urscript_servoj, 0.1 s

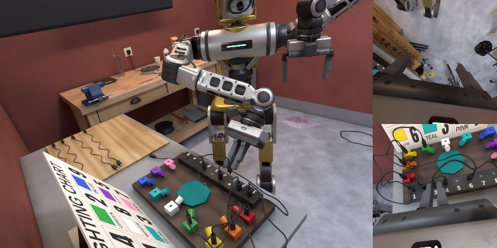R joints 89 -3 -110 79 -126 94 123, 523 -8 103, 57 -42 -71, -59 -81 0, 11. L joints -12 128 34 140 -53 73 -120, 262 219 260, 0 0 -100, 0 100 0, 110. Torso joints 464. Base. Camera 1038 44 524, -84 -27 -47, -23 96 -15
servoj([1.5545, -0.0549, -1.9151, 1.3778, -2.1940, 1.6481, 2.1484]) # right
rq_move(230) # right
servoj([-0.2136, 2.2259, 0.5948, 2.4389, -0.9177, 1.2793, -2.1022]) # left
rq_move(0) # left
set_torso([0.464])
set_base([0.000, 0.000, 0.0000])

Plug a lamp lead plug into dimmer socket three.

servoj([1.5258, -0.0639, -1.9353, 1.3159, -2.2172, 1.6034, 2.1283]) # right
rq_move(255) # right
set_base([0.000, 0.000, 0.0004])
